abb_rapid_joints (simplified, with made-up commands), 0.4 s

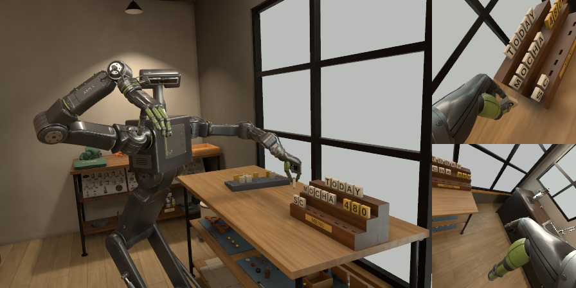R joints 44 108 2 118 110 -89 27, 304 -388 466, 0 0 -100, 100 0 0, 96, tips 15 -12 123, 21 106 124, 4 106 125, -13 107 122, -28 104 102. L joints 79 49 -86 99 42 -79 74, 571 277 160, 2 10 -100, -94 -35 -5, 0, tips 15 -36 124, 16 -58 125, 7 -45 63, -10 -42 56, -22 -42 51. Torso joints 453. Base. Camera 956 -1159 566, -48 86 -15, 88 48 -6
T_ROB_R: MoveAbsJ [43.6,108.4,2.2,118.2,110.4,-89.2,27.3], v10, fine, tool0;
T_ROB_R: g_MoveTo 96.0;
T_ROB_R: Set_thumb [15.0,-12.1,123.1];
T_ROB_R: Set_index [21.1,105.7,124.2];
T_ROB_R: Set_middle [4.0,106.3,125.3];
T_ROB_R: Set_ring [-12.5,106.7,121.6];
T_ROB_R: Set_little [-28.1,104.4,102.2];
T_ROB_L: MoveAbsJ [79.0,49.2,-86.1,99.0,42.4,-78.6,74.1], v10, fine, tool0;
T_ROB_L: g_MoveTo 0.3;
T_ROB_L: Set_thumb [14.9,-36.1,124.4];
T_ROB_L: Set_index [15.8,-57.7,125.3];
T_ROB_L: Set_middle [6.6,-45.0,62.7];
T_ROB_L: Set_ring [-10.4,-42.1,56.2];
T_ROB_L: Set_little [-22.1,-41.6,50.8];
Set_torso [452.7];
Set_base [0.0,0.0,0.0];

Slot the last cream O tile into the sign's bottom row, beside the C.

T_ROB_R: MoveAbsJ [44.1,108.3,1.9,118.4,110.4,-89.3,27.4], v10, fine, tool0;
T_ROB_R: Set_thumb [14.9,-12.0,123.1];
T_ROB_L: MoveAbsJ [79.8,24.5,-84.8,73.0,40.1,-88.6,83.7], v300, fine, tool0;
T_ROB_L: g_MoveTo 0.0;
T_ROB_L: Set_thumb [16.0,-50.2,119.8];
T_ROB_L: Set_index [17.8,-44.0,120.3];
T_ROB_L: Set_middle [6.6,-45.0,62.6];
T_ROB_L: Set_ring [-10.6,-42.3,56.1];
T_ROB_L: Set_little [-21.6,-41.7,51.0];
Set_base [-0.1,0.0,0.0];
